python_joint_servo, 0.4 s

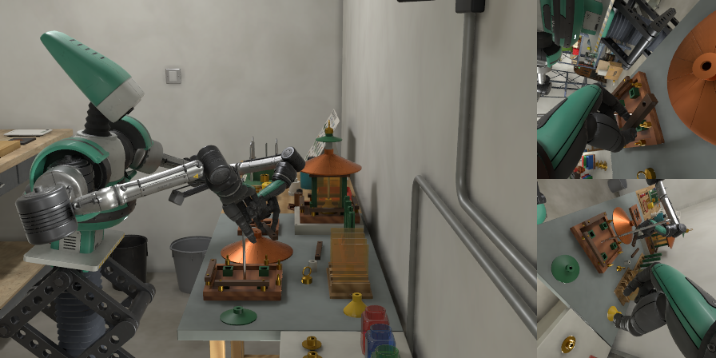R joints 100 85 -79 109 124 -69 -86, 471 -296 240, 46 5 -89, -13 99 -1, 19, tips 15 23 125, 15 71 125, 6 44 74, -10 40 66, -21 39 59. L joints 66 37 -48 80 109 -106 -129, 491 131 118, 16 -47 -87, 95 32 0, 4, tips 15 -34 124, 15 -61 125, 7 -44 66, -10 -42 59, -21 -40 54. Torso joints 225. Base. Camera 573 -1692 700, -4 97 -23, 100 4 -1
right.servo_j([1.750, 1.492, -1.372, 1.898, 2.173, -1.211, -1.496])
right.gripper.move(0.019)
right.move_thumb(0.015, 0.023, 0.125)
right.move_index(0.015, 0.071, 0.125)
right.move_middle(0.006, 0.044, 0.074)
right.move_ring(-0.010, 0.040, 0.066)
right.move_little(-0.021, 0.039, 0.059)
left.servo_j([1.158, 0.650, -0.841, 1.396, 1.898, -1.847, -2.252])
left.gripper.move(0.004)
left.move_thumb(0.015, -0.034, 0.124)
left.move_index(0.015, -0.061, 0.125)
left.move_middle(0.007, -0.044, 0.066)
left.move_ring(-0.010, -0.042, 0.059)
left.move_little(-0.021, -0.040, 0.054)
torso.move(0.225)
base.move(0.000, 0.000, 0.000)

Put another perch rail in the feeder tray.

right.servo_j([1.748, 1.491, -1.374, 1.896, 2.174, -1.210, -1.498])
right.gripper.move(0.020)
right.move_index(0.015, 0.070, 0.125)
left.servo_j([1.354, 0.326, -1.023, 1.063, 1.882, -1.896, -2.406])
left.gripper.move(0.000)
left.move_thumb(0.015, -0.042, 0.122)
left.move_index(0.017, -0.052, 0.123)
left.move_middle(0.007, -0.045, 0.064)
left.move_ring(-0.010, -0.043, 0.057)
left.move_little(-0.021, -0.041, 0.051)
torso.move(0.226)
